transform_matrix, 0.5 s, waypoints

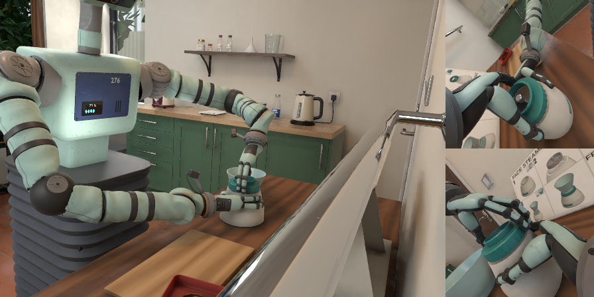R 476 166 72, -16 98 -12, 99 16 -1, 81, tips 13 -13 102, 19 95 101, 4 100 98. L 477 177 105, -1 1 -100, -30 95 2, 81, tips 13 18 99, 18 -96 100, 3 -96 101. Base. Camera 920 -657 417, -52 83 -22, 84 54 6
right matrix: -0.011 0.986 -0.164 0.476 0.120 0.164 0.979 0.166 0.993 -0.009 -0.120 0.072; gripper: 0.081; thumb: 0.013 -0.013 0.102; index: 0.019 0.095 0.101; middle: 0.004 0.100 0.098
left matrix: -0.953 -0.303 -0.010 0.477 -0.303 0.953 0.014 0.177 0.006 0.016 -1.000 0.105; gripper: 0.081; thumb: 0.013 0.018 0.099; index: 0.018 -0.096 0.100; middle: 0.003 -0.096 0.101
base: 0.000 0.000 0.000

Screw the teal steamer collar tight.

right matrix: -0.013 0.986 -0.165 0.475 0.121 0.166 0.979 0.167 0.993 -0.007 -0.121 0.071; thumb: 0.011 0.021 0.105; index: 0.017 0.070 0.106; middle: 0.004 0.089 0.100
left matrix: -0.158 -0.987 -0.005 0.477 -0.987 0.158 0.002 0.176 -0.002 0.005 -1.000 0.105; middle: 0.003 -0.097 0.101
